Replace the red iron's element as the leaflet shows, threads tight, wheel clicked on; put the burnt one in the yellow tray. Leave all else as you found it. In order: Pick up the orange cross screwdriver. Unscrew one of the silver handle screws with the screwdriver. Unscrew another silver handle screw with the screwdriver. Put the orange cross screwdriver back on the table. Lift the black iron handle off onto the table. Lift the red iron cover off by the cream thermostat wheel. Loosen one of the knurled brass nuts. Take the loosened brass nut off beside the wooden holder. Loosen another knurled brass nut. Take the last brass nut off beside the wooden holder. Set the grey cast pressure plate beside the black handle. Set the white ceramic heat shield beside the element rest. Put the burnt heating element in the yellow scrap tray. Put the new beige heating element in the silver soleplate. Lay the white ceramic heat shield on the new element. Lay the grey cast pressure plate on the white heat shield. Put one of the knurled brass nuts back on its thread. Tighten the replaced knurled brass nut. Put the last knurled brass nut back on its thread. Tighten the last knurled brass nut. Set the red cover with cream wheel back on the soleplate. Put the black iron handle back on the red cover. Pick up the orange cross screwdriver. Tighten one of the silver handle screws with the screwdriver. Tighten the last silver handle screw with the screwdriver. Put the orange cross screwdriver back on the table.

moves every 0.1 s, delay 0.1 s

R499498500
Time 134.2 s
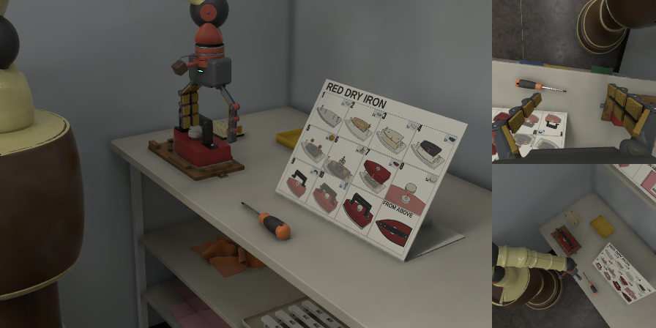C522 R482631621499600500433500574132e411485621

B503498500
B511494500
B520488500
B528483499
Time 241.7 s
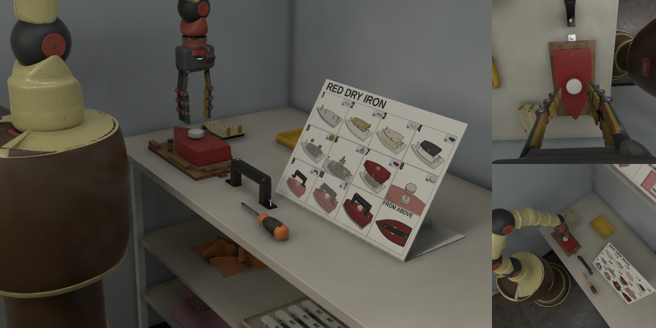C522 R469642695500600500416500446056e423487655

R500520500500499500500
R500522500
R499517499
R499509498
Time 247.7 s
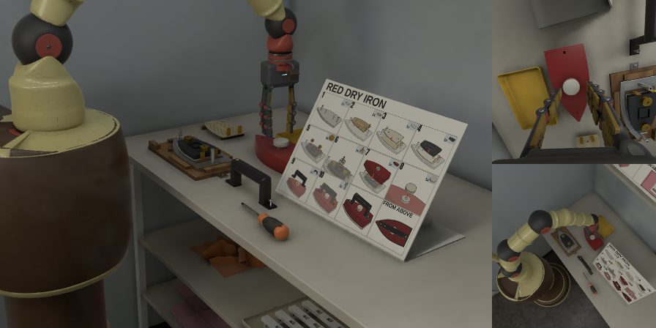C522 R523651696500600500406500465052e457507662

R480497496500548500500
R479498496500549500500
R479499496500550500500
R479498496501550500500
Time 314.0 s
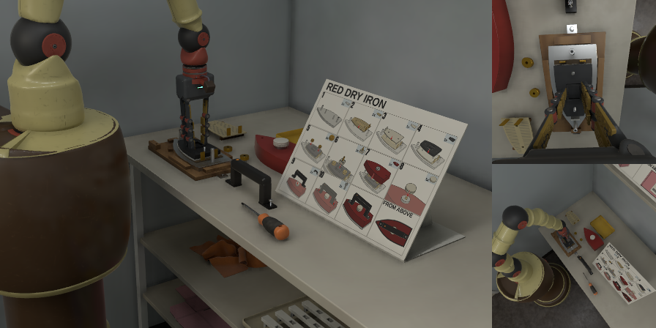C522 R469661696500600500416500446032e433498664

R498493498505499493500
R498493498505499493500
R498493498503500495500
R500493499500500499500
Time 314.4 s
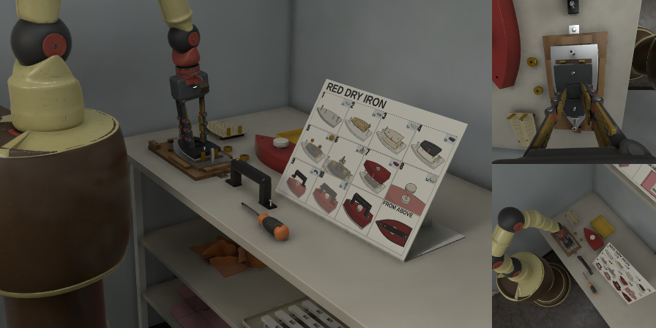C522 R468660695510599506417512446032e428496661

R502491500496500506500
R503489501493500511500
R502485501495500508500
R501482499
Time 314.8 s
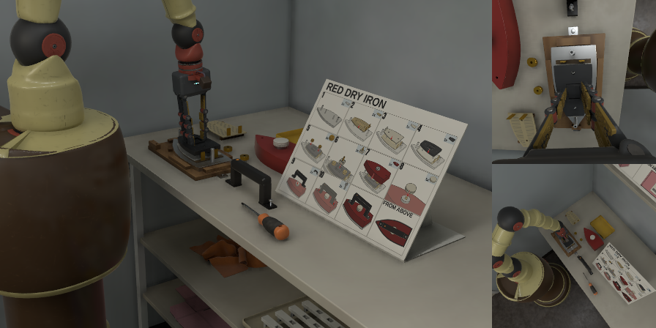C522 R469657696503600501416503445032e430495662

R499480498
R499484498
R500491499
R501496500500500501500
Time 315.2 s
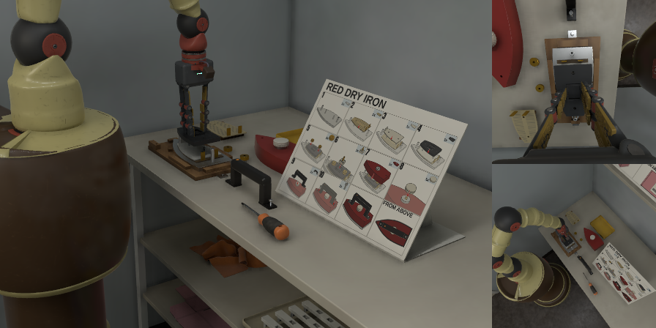C522 R468651696501600500416501445032e427492660

hold
hold
hold
hold
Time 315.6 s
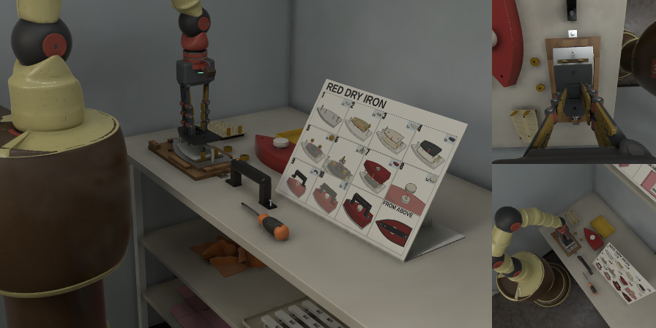C522 R469651696500600500416500445032e428492660

R499496498
hold
R499496499
hold
R500496499
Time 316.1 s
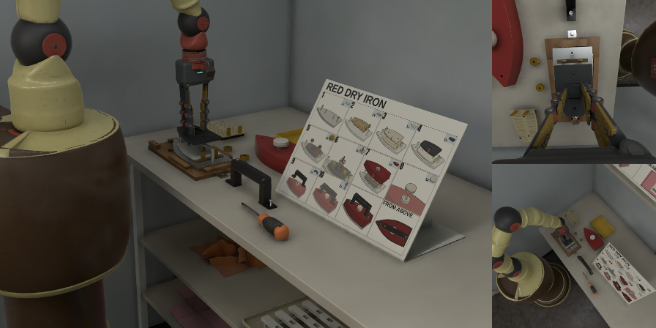C522 R468651696500600500416500445032e427492660

hold
R500493498
R500488498
R501483492
R504480482
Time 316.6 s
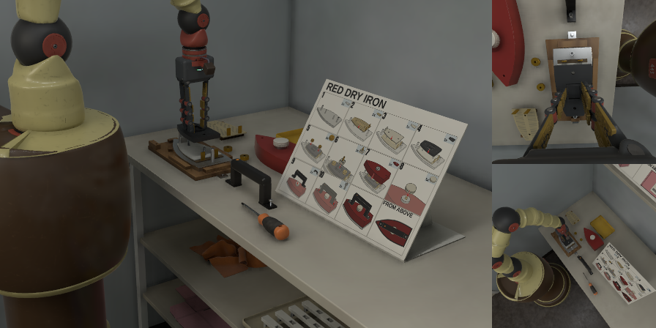C522 R469647695500600500416500445032e425490657

R508483467
R512490453
R515496444
R516498440
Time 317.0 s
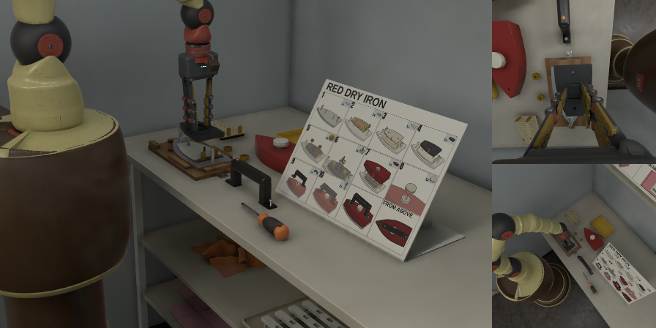C522 R473644680500600501416500445032e424487650

R515500440
R514501440498501499500
R513507445
R512518453
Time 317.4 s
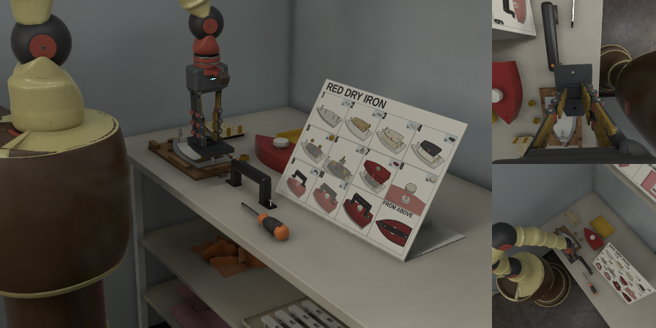C522 R479645654500600501416501446032e426486639

R509531464
R506540475
R503538485
R500528493
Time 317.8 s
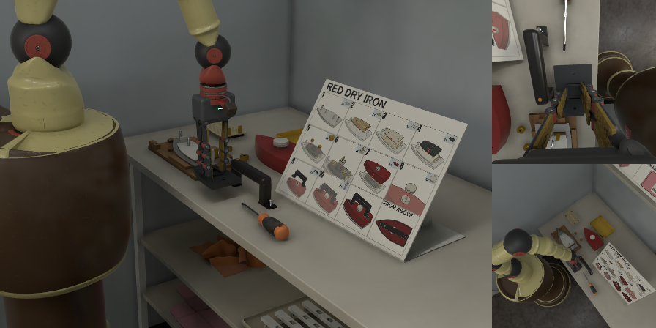C522 R483660640500600500416500446032e439493634

R498516498
R498507500
R498502500
hold
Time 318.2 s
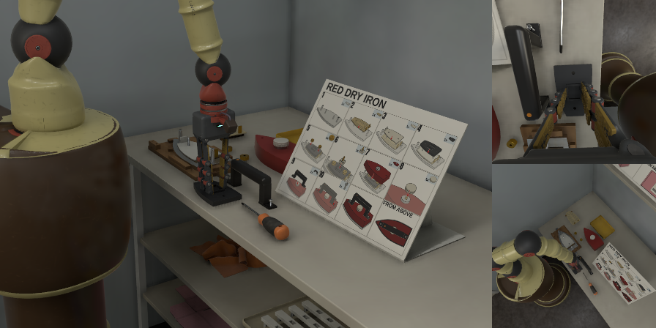C522 R483668639500600500416500446032e447500634

R499498500
hold
hold
R499500500500500500512
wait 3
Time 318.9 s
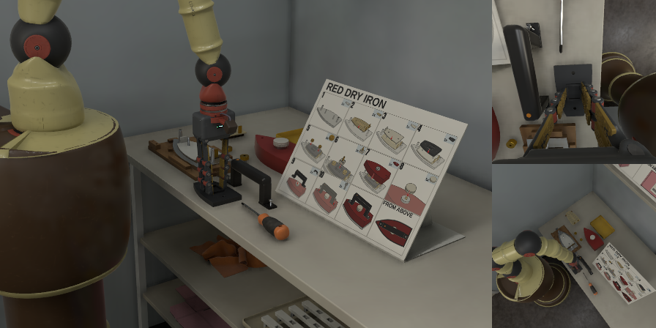C522 R483668639500600500416500446032e447500634

hold
hold
hold
hold
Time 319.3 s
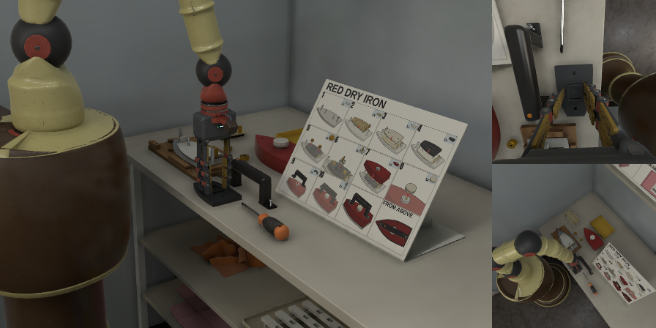C522 R483668639500600500416500446044e447500634

hold
hold
R498492501
R497484503500500500490
R494473513
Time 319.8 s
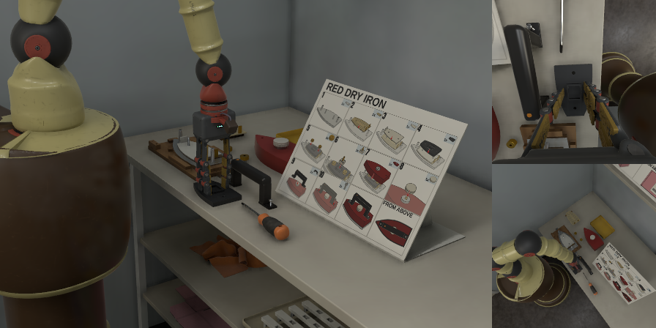C522 R483667639500600500416500446045e447500634

R490467524
R486468538
R482476549
R480484556
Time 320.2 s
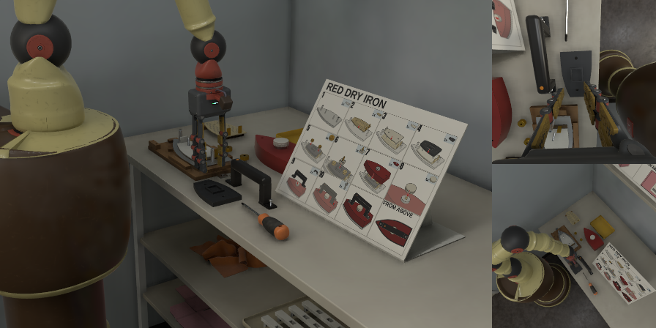C522 R480655649501600499416500446043e435491638

R480490558
R479494558
R479497559502500501500
R479498559
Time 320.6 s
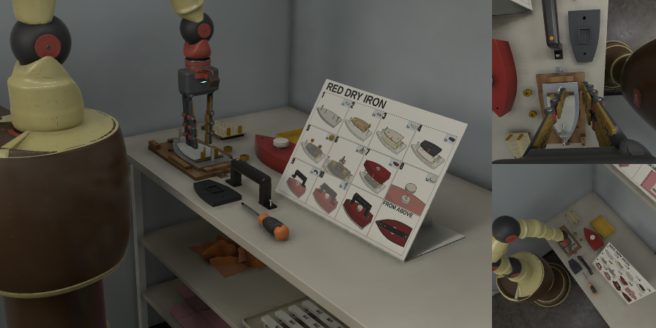C522 R472650674501600498416500446035e428489649

R479499558
R480500555
R482502550
R487503536
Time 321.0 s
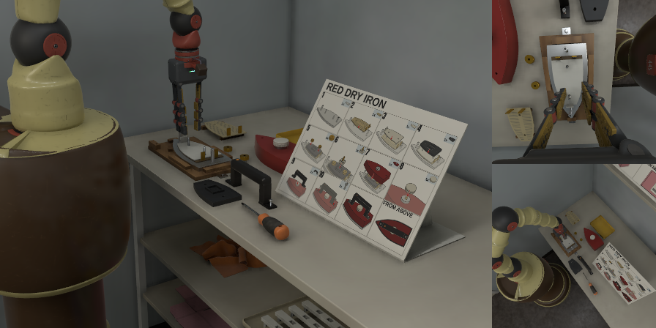C522 R463651699501600498416500446035e424491661

R492503520
R497501507
hold
hold
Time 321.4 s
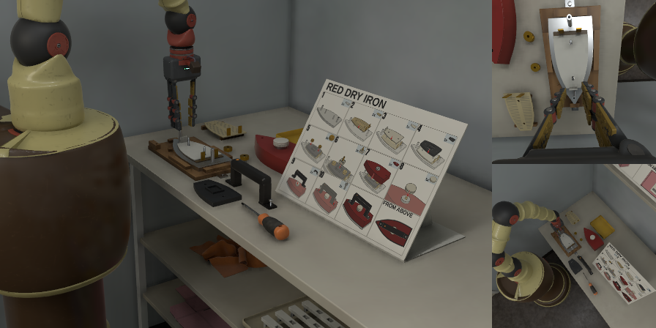C522 R459652710500600499416500446035e424493667

R500499500
hold
hold
hold
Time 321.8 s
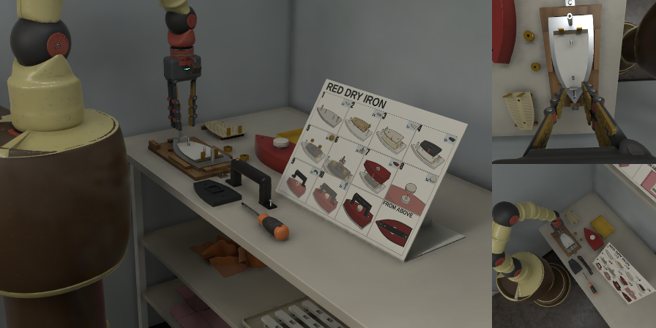C522 R459652710500600500416500446035e424493668

R501499499
hold
hold
hold
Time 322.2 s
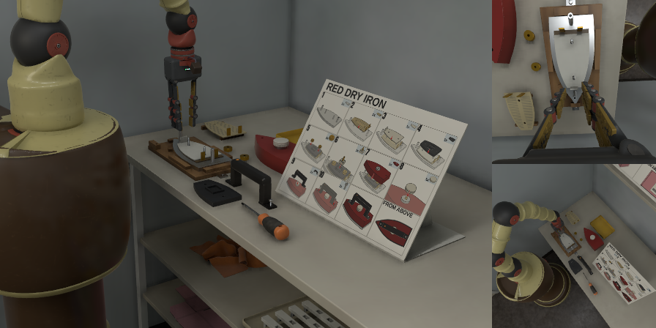C522 R460652710500600500416500446035e424494668

R499504499
R499511499500499500500
R500519498
R500523498
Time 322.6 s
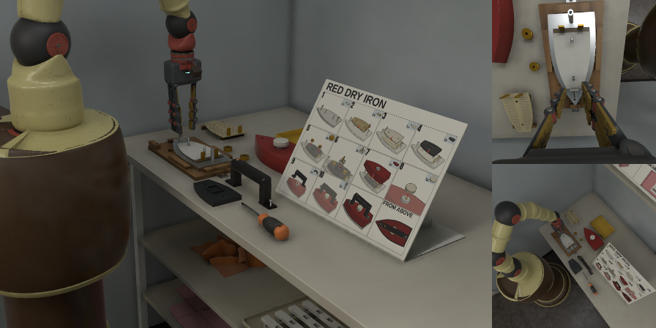C522 R460656710500600500416500445035e425495669

R500519498
R500510499
R500503498
hold
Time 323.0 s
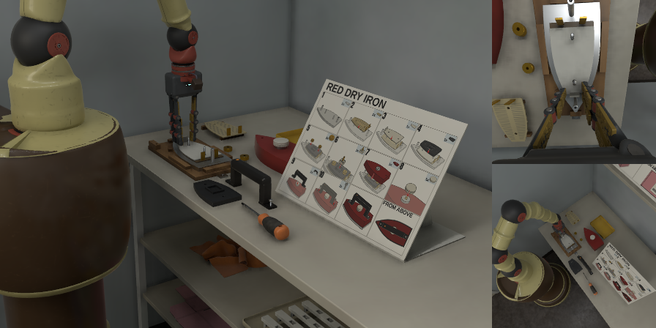C522 R460663710500600500416500445035e429500674

hold
R500498499501500500465
hold
hold
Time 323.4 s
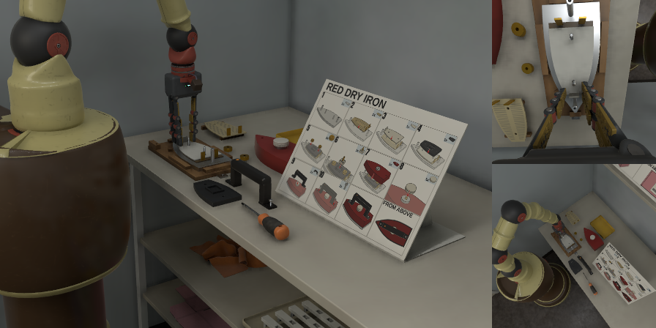C522 R460663710500600500416500445035e429500673

hold
hold
hold
hold
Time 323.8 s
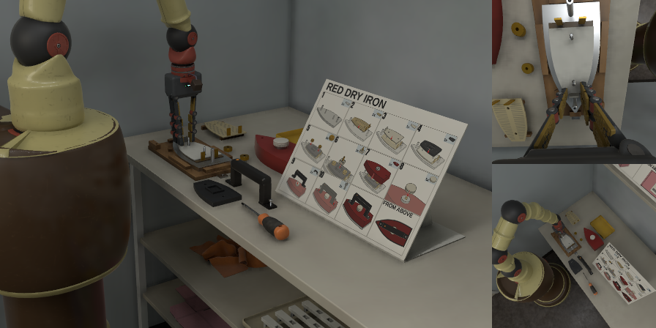C522 R460663710500600500416500445024e429500673

hold
hold
hold
hold
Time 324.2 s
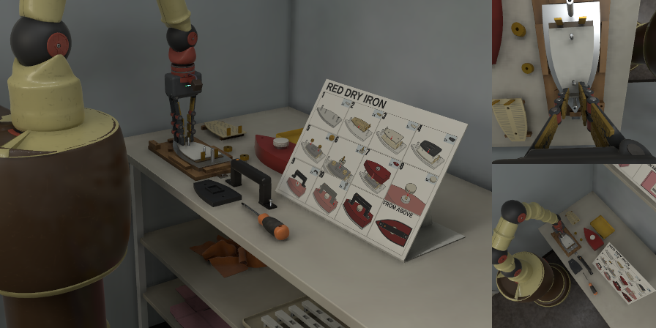C522 R460663710500600500416500445021e429500673

hold
hold
R500490499
R499480499
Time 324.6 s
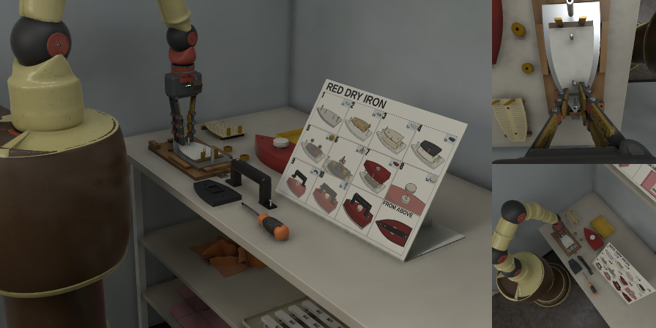C522 R460663710500600500416500445021e429500673

R499475499
R500478498
R500487498
R500495499
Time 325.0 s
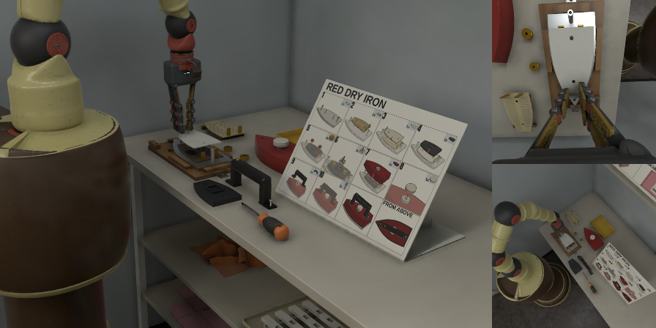C522 R460654710500600501416501445021e425495669

hold
hold
hold
hold
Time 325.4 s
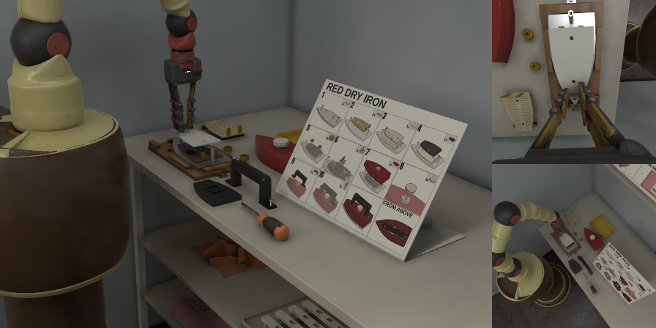C522 R460654710500600500416500445021e425494668

R500498498
R500498498
R500498498
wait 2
R500492499
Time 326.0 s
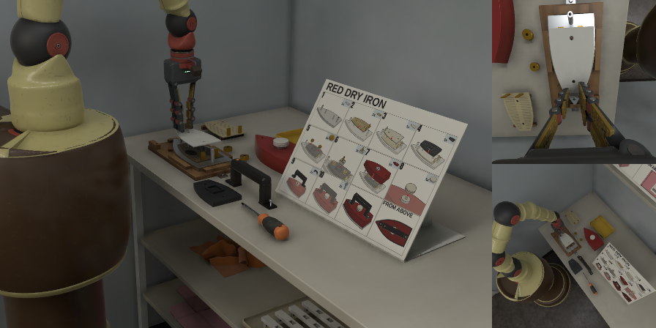C522 R460654710500600500416500445021e425494668

R502486501
R510483510
R519485522
R529494536499500500500
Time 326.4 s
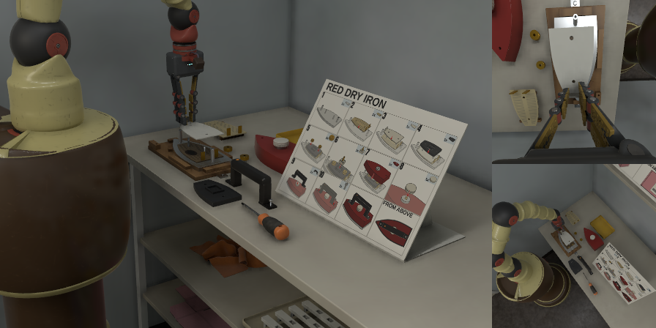C522 R462649713500600501416500445021e424493667

R537503546
R541507550
R541506549
R540506548
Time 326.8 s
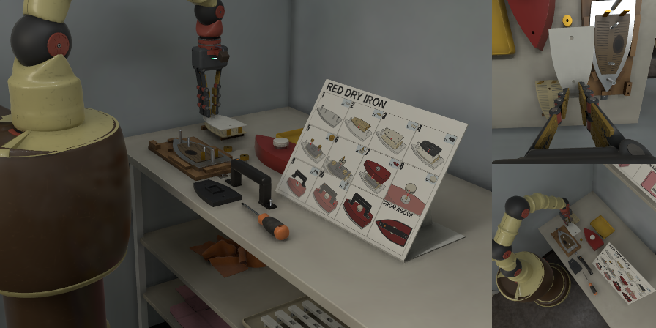C522 R479651734499600498416498445021e433501678

R540506548502501499500
R540507549
R539511547
R534520541
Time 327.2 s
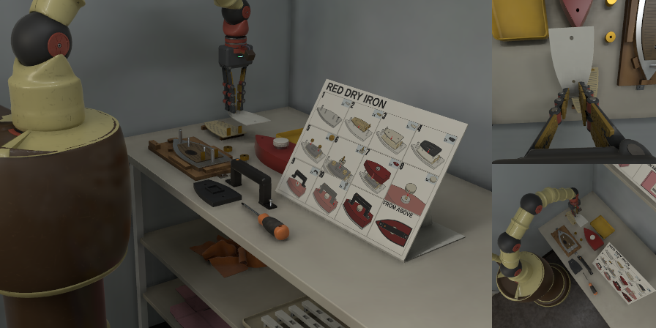C522 R497655755499600499416499446021e444515691

R527528532
R516529519
R507524507
R501514501
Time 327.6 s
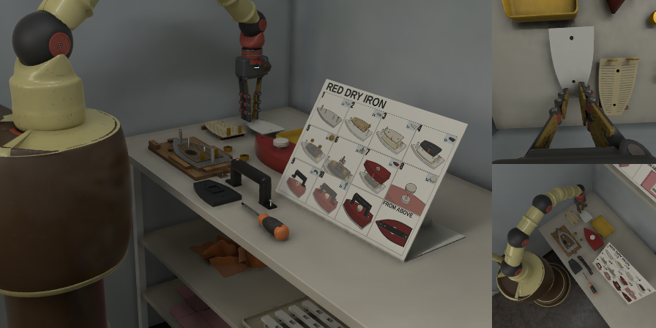C522 R507668768499600499416499446021e452535702

R499506498
R500502498
hold
hold
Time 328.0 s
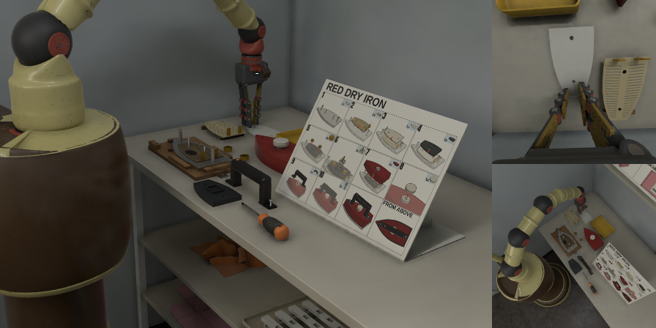C522 R507670768500600500416500446021e453536702

hold
R499497499500500500513
hold
R500498499
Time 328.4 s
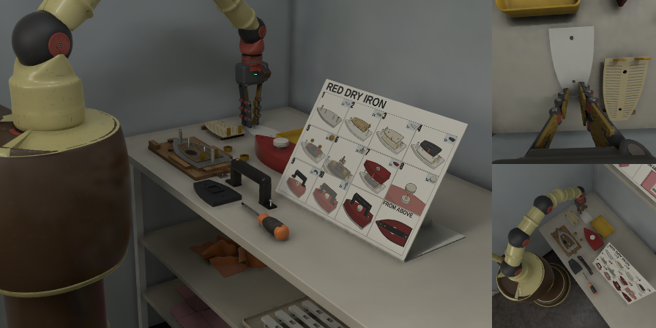C522 R507670768500600500416500446021e453536703

hold
hold
hold
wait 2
R500491498
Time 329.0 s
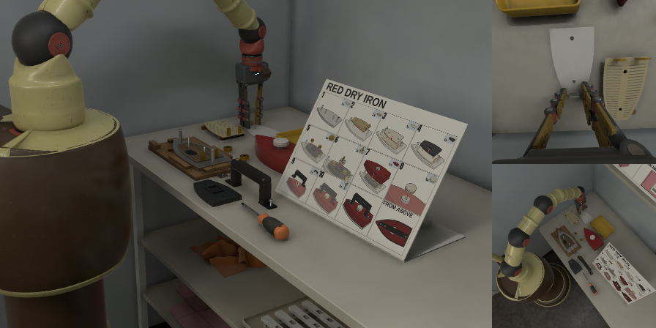C522 R507670768500600500416500446034e453537703

R499483496500500500532
R496474489
R492471478
R488472463
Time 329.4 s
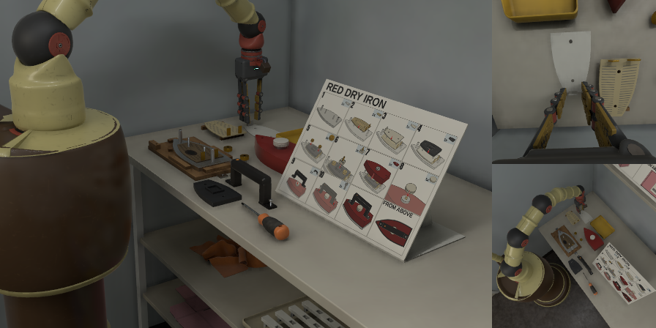C522 R506665766500600500416500446034e451531700

R483479450
R480486443
R480490440
R479493440
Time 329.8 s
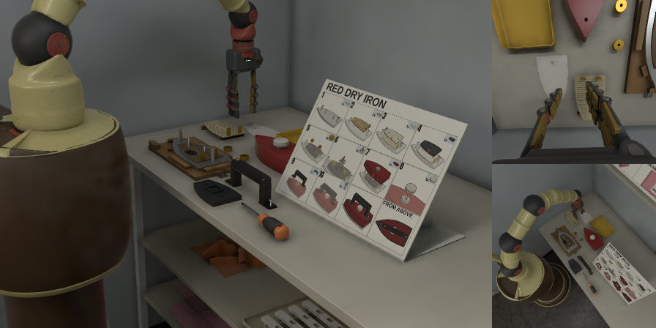C522 R499655747501600501416501446057e446515688

R479493440
R479493439
R479493438
R479494438
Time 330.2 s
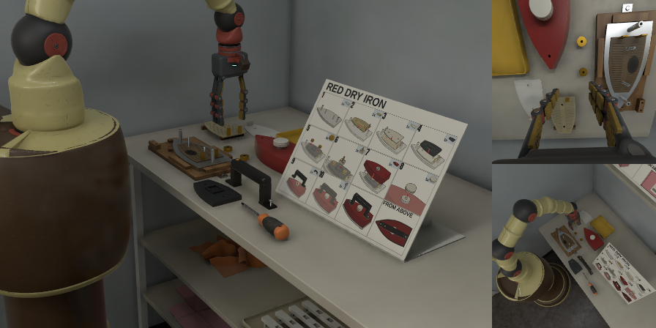C522 R490653721501600501416501446066e440502673

R479494438
R480497441
R482500446
R487503461
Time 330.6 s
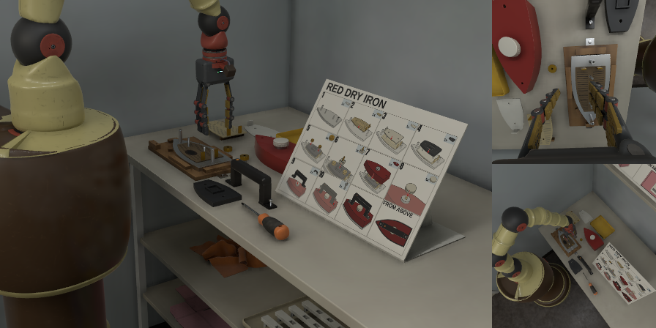C522 R481651695500600501416501446066e433494659

R492503477499499500500
R496502490
R499500497
hold
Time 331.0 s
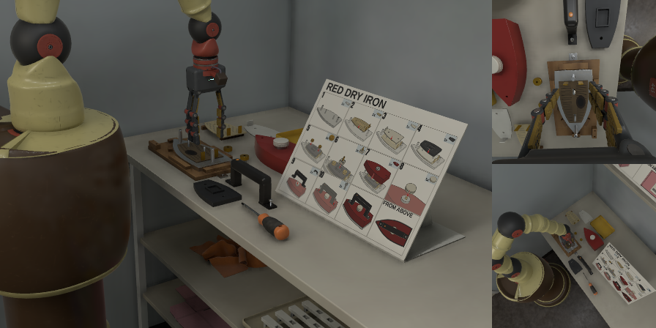C522 R477652683500600501416501445066e432492654

hold
R500505499
R501513500
R501520500
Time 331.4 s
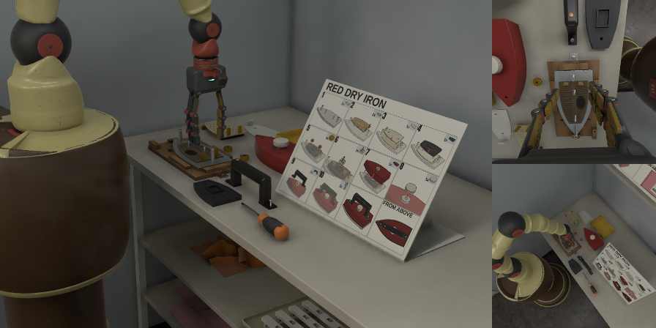C522 R477653683500600500416500445066e432493654

R501523500
R499519499500500500500
R499510499
R500502499
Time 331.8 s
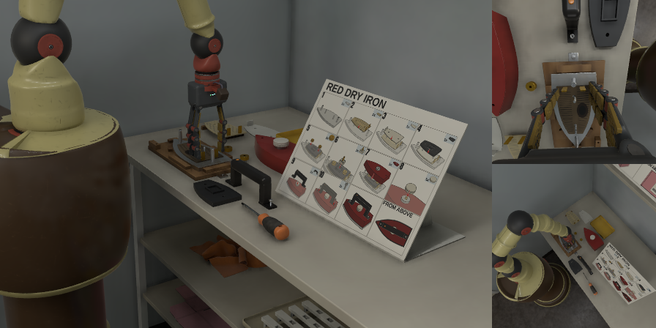C522 R477663683500600500416499445066e439499658

R499500499
R499499499
R499499499500500500460
R500498499500500500460
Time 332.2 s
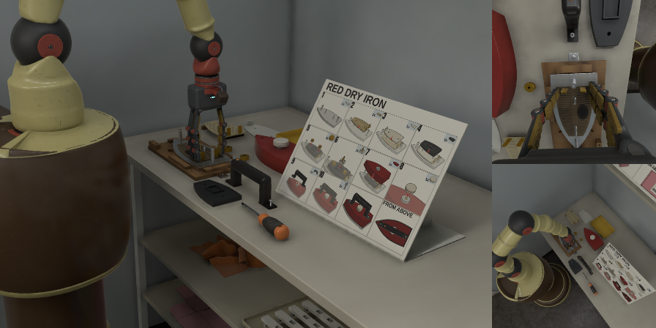C522 R477664683500600500416500445066e439500659

R500498499500500500460
hold
R499499499
R499499499500500500460
R499499499500500500460
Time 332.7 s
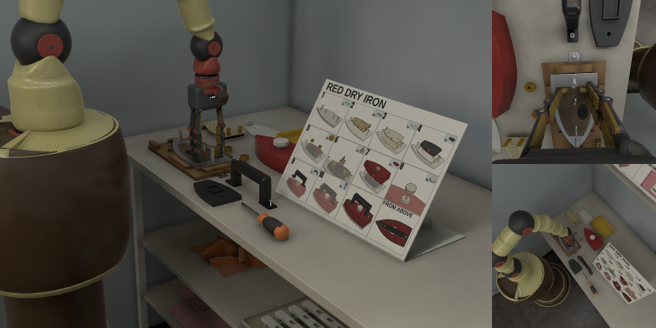C522 R477664683500600500416500445051e439499659

R500499500500500500490
R500499500500500500490
R499499499500500500490
hold
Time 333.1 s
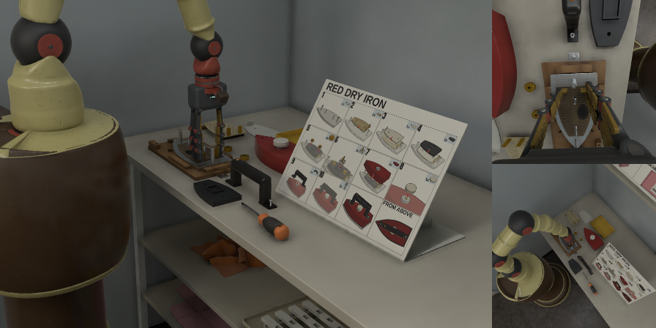C522 R477664683500600500416500445050e439500659

hold
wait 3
R500491499
R500483499
R503471500
